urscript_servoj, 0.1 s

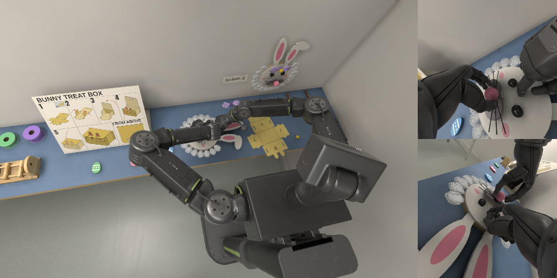R joints 82 16 -109 84 104 -32 -30, 480 78 23, 0 4 -100, 6 100 4, 0, tips 28 66 79, 24 92 102, 5 34 54, -9 31 49, -19 31 46. L joints 92 46 -117 123 40 -81 114, 474 185 62, 0 0 -100, -91 -42 0, 32, tips 13 -17 104, 20 -62 106, 5 -62 105, -8 -33 55, -18 -33 50. Torso joints 761. Base. Camera 20 296 1019, 39 -14 -91, -20 -98 7
servoj([1.4237, 0.2833, -1.9014, 1.4665, 1.8068, -0.5537, -0.5217]) # right
rq_move(255) # right
set_thumb([0.028, 0.066, 0.079]) # right
set_index([0.024, 0.092, 0.102]) # right
set_middle([0.005, 0.034, 0.054]) # right
set_ring([-0.009, 0.031, 0.049]) # right
set_little([-0.019, 0.031, 0.046]) # right
servoj([1.5976, 0.8051, -2.0365, 2.1466, 0.7010, -1.4055, 1.9901]) # left
rq_move(153) # left
set_thumb([0.013, -0.017, 0.104]) # left
set_index([0.020, -0.062, 0.106]) # left
set_middle([0.005, -0.062, 0.105]) # left
set_ring([-0.008, -0.033, 0.055]) # left
set_little([-0.018, -0.033, 0.050]) # left
set_torso([0.761])
set_base([0.000, 0.000, 0.0000])

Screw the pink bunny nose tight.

servoj([1.4281, 0.2650, -1.9208, 1.4509, 1.7933, -0.5648, -0.5055]) # right
set_index([0.022, 0.079, 0.105]) # right
set_little([-0.018, 0.031, 0.045]) # right
servoj([1.5984, 0.8017, -2.0387, 2.1415, 0.7045, -1.4050, 1.9875]) # left
rq_move(170) # left
set_thumb([0.013, -0.021, 0.104]) # left
set_index([0.020, -0.056, 0.105]) # left
set_middle([0.005, -0.059, 0.105]) # left
set_ring([-0.008, -0.033, 0.056]) # left
set_little([-0.017, -0.033, 0.049]) # left
